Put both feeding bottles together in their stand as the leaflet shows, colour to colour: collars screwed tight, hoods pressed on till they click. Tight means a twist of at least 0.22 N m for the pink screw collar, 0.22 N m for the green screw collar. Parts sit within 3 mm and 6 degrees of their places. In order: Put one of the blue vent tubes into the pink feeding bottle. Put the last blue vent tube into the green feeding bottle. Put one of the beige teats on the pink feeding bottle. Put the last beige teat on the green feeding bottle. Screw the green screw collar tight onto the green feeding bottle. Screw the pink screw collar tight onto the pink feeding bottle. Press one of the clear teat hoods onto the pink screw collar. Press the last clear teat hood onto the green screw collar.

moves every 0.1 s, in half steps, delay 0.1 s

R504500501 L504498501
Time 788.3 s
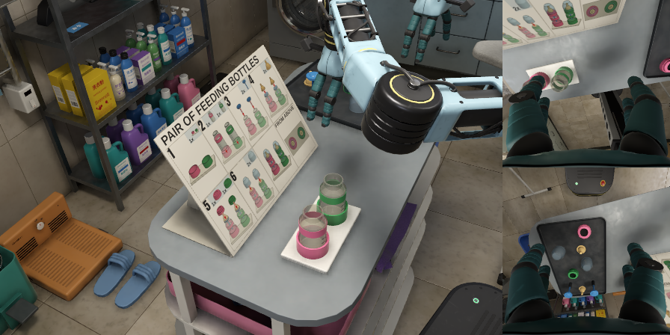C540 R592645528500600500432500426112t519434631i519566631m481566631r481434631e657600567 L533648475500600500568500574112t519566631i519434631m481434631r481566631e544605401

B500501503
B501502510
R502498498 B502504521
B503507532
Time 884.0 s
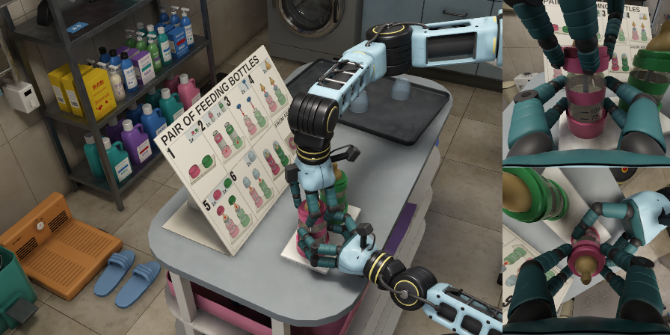C540 R515677427500600500523500403036t519474630i519526631m481527631r481473631e561626488 L516691426427500569569500573048t519531631i519467631m481467631r481532631e616680340

R502502500500654500500i501468487m501468487r501531488e500504498
R502502500500652500500i501468487m501468487r501531488
R502502500500652500500i501468486m501468486r501531487
R502502500500652500500i501468486m501468486r501531487
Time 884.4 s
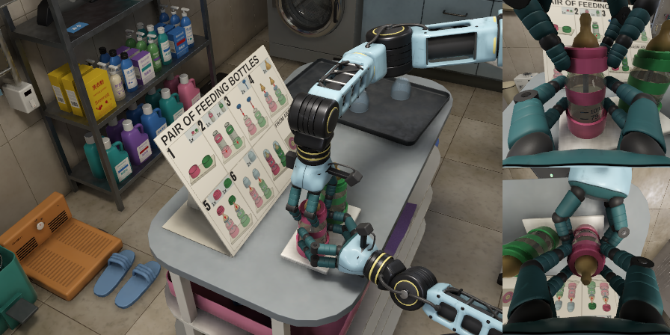C540 R515677427500600500439500421036t519474630i519526631m481527631r481473631e561627488 L516691426427500569569500573048t519531631i519467631m481467631r481532631e616680340

R502502500498654500500i501468486m501468486r501531487
R502502500498654500500i501469487m501468487r501531488e502508500
R502502500500654500500i501469487m501468487r501531488
R502502500500654500500i501468487m501468487r501531488
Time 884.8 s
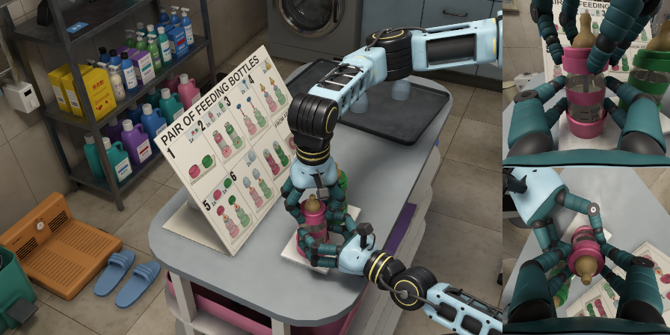C540 R515677427500600500400500498036t519474630i519526631m481527631r481473631e561629488 L516691426427500569569500573048t519531631i519467631m481467631r481532631e616680340

R502502500500652500500i501468486m501468486r501531487
R502502500500652502500i501469486m501468486r501531487
R502502500500652502500i501469487m501468487r501531488
R502502500500650500500i501469487m501468487r501531488e503512496
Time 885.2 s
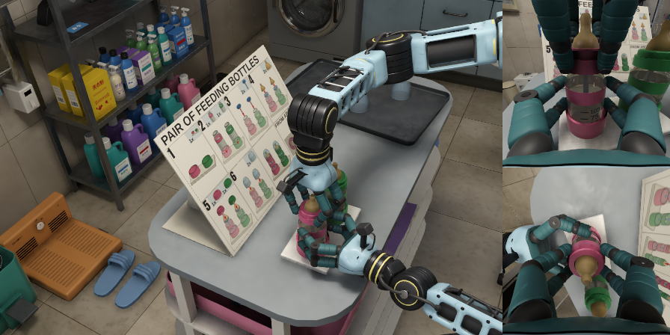C540 R515677427500600500435500576036t519474630i519526631m481526630r481473631e561631487 L516691426427500569569500573048t519531631i519467631m481467631r481532631e616680340

R502502500500634500500t500519495i501469487m501468487r501531488
R502502500500610500500i501469487m501468487r501531487
R502502500500572502500i501469486m501468486r501531487
Ri501469487m501469487r501531487
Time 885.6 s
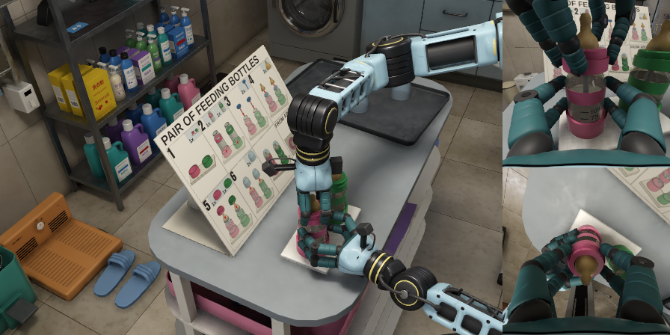C540 R515677427500600500503500600036t519474631i519526631m481526630r481473631e562633487 L516691426427500569569500573048t519531631i519467631m481467631r481532631e616680340

Ri501469487m501469487r501531487
Ri501469487m501469487r501531487
Ri501469487m501469487r501531487
Ri501469487m501469487r502531487
R502498500i502469487m502469487r502531487
Ri502469487m502469487r502531487
Ri502469487m502469487r502532487
Rt499520494i502469487m502469487r502532487
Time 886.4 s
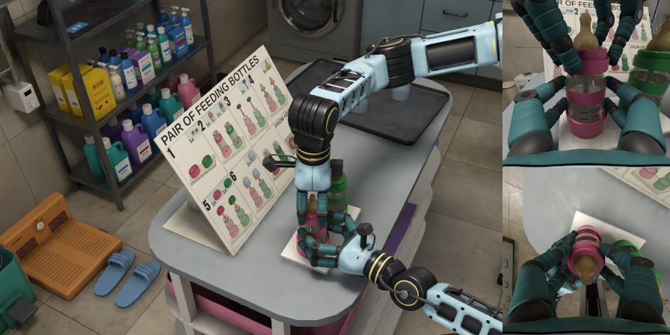C540 R515677427500600500513500599036t519474631i519526630m481526630r481473631e562633487 L516691426427500569569500573048t519531631i519467631m481467631r481532631e616680340

Ri502469487m502469487r502532487
Ri502469487m502469487r502532487
Ri502469487m502469487r502531487
Ri502469487m502469487r502532487
Rt499514496i501477492m501477492r501523492
R502500500500496500500t500504499i500493498m500493498r500507498
R502500500500486500500t500499500i500501500m500501500r500499500
R502500500500458500500t500497500i500503500m500503500r500497500
R502500500500428500500t500495500i500505500m500505500r500496500
R502500500500394500500t500493500i500508500m500508500r500493500
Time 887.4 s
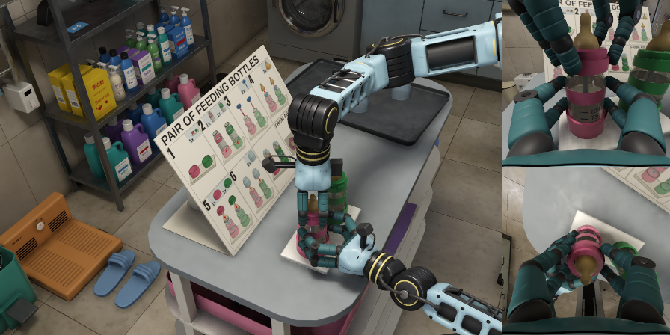C540 R515677427500600500504500600041t519471631i519528631m481528630r481470631e562633487 L516691426427500568568500573048t519531631i519467631m481467631r481532631e616680340

R502500500500370500500t499493500m500508500r500493500
R502500498500356500500t499497500i500504500m500504500r500496500e499486504
R502498498500350500500r500499500
R502498500500348500500t500501500r500501500
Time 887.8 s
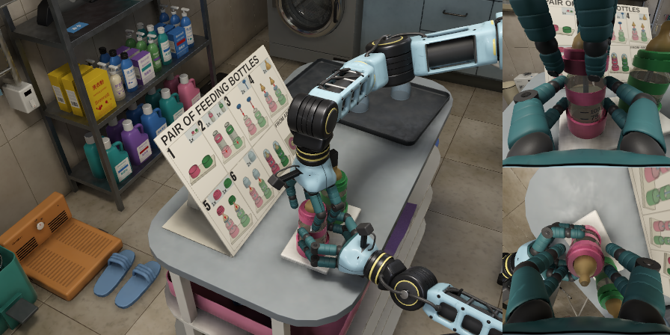C540 R515677427500600500440500580055t518464631i519535631m481536630r481463631e562632487 L517691426427500569569500573048t519531631i519467631m481467631r481532631e616680340

R504498501500348500500
R502498500498350500500e498488502
R502498500498350500500
R502498498500350500500
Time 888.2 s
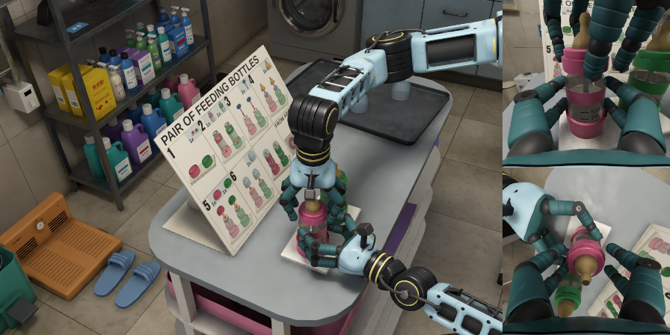C540 R515677427500600500400500504055t518464631i519535631m481536630r481464631e561630488 L517691426427500569569500573048t519531631i519467631m481467631r481532631e616680340

R502500500500348500500
R502500498500348500500e498484500
R502498500500350500500
R502498500500350500500
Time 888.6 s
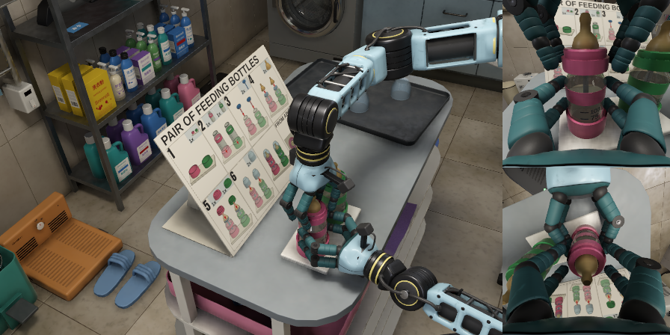C540 R515678427500600500434500425055t518464631i519535631m481536630r481464631e561628488 L517691426427500569569500573048t519531631i519467631m481467631r481532631e616680340

R504498501500350500500
R502498500500348500500
R502498498500348500500
R502498498500350500500e498488498
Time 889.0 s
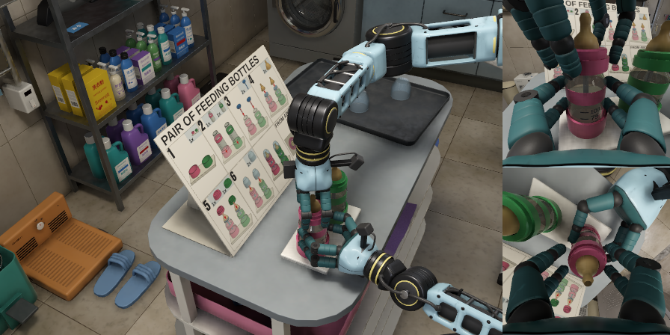C540 R515677427500600500515500401055t518465631i519535631m481536630r481464631e561626488 L517691426427500569569500573048t519531631i519467631m481467631r481532631e616680340

R502498498500350502500
R502498500500350502500
R502500500500348502500
R502498500502348500500
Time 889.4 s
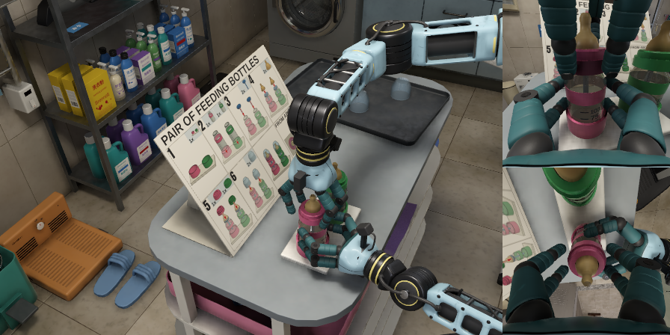C540 R515677427500600500586500449055t518465631i519535631m481536630r481464631e561625489 L517691426427500569569500573048t519531631i519467631m481467631r481532631e616680340

R504498501502354500500e499494496
R504498501500372500500
R504500501500396500500
R502500500500434500500
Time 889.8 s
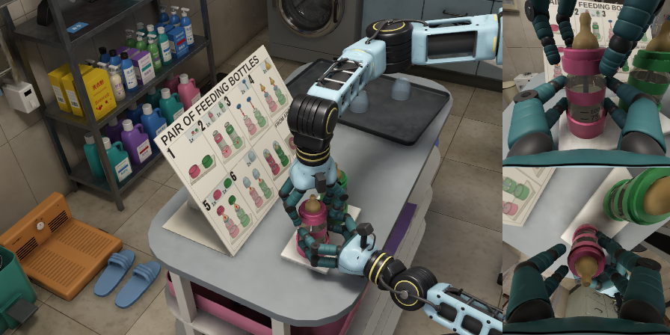C540 R515677427500600500595500531055t518465631i519535631m481536630r481464631e561624489 L517691426427500569569500573048t519531631i519467631m481467631r481532631e616679340

hold
hold
hold
hold
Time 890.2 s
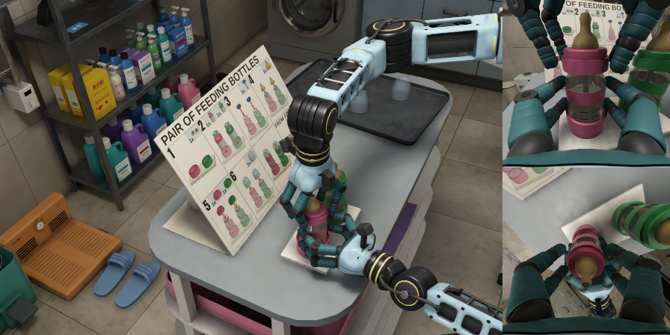C540 R515677427500600500582500557055t518465631i519535631m481536630r481464631e561624488 L517691426427500569569500573048t519531631i519467631m481467631r481532631e616679340

R502498500500504500500t500507500i500493500m500493500r500507500
R502498500500506500500t500512500i500488500m500488500r500512500
R504498501500510500500t500512500i500488500m500488500r500512500
R504500499500518502500t500511500i500489500m500493500r500504500
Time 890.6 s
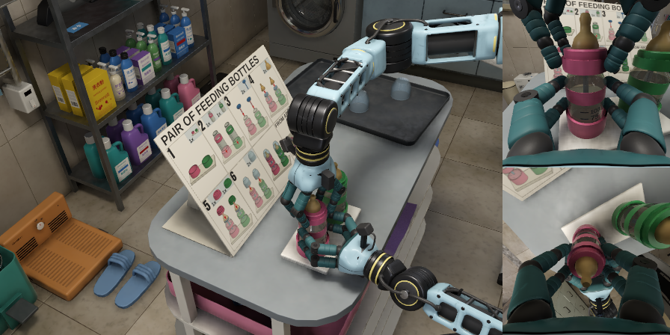C540 R515677427500600500583500555040t518472631i519528631m481530631r481470631e561624488 L517691426427500569569500573048t519531631i519467631m481467631r481532631e616679340

R504500501500544502500t500504499i500495499m500493499r500507499
R502500500500572500500t500511496i500482495m500480495r500520495e499500496
R502500500500604500500t500519492i500471488m500469488r500531488
R502500498500628500500t500521492i500469487m500467487r500533487
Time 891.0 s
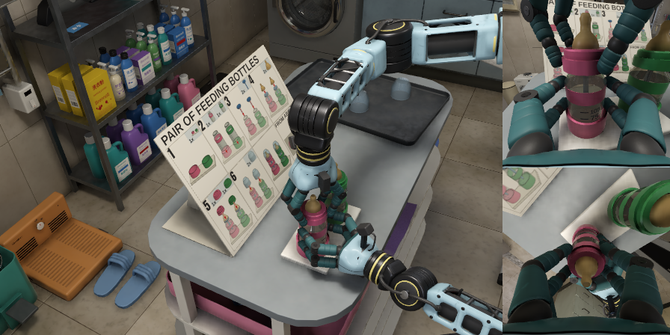C540 R515677427500600500595500530036t519474631i519526631m481529631r481472631e561624489 L517691426427500569569500573048t519531631i519467631m481467631r481532631e616679340

R502500498500642500500m500467487e500502498
R502498500500648500500
R502498500500650500500
R502498500500650500500
